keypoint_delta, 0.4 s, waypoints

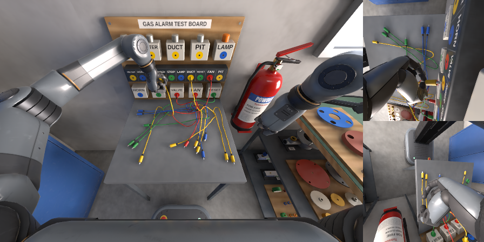R 308 326 279, 29 72 63, -63 64 -44, 7, tips 17 30 107, 25 63 109, 6 44 75, -13 40 67. L -81 354 532, 65 57 49, 35 -81 48, 0, tips 16 -36 107, 24 -51 109, 6 -44 68, -13 -42 60. Base. Head 0 50. Camera 1281, 0 76 65, 100 0 0

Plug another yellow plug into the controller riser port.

R500500500503497502497503498t500499500i500500500m500500499r500500500 L498498509504497499500505495t502496498i500504497m500500500r500500499 B500500500
